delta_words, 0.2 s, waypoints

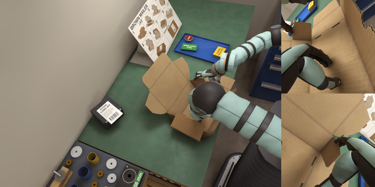R 210 916 679, 13 98 -15, -69 20 69, 81, tips 13 -31 89, 18 111 89, 3 111 91. L 157 979 547, -2 99 -10, -17 -10 -98, 36, tips 12 -15 104, 18 -63 105, 4 -65 105. Base. Camera 996, -11 81 58, 99 13 0

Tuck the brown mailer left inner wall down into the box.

R right 24 down 1 near 18 tipnear 1t500500500i500499501m500500501 L down 11 near 1 tipnear 2 open 10t500500500i501485500m500494502 B500500500
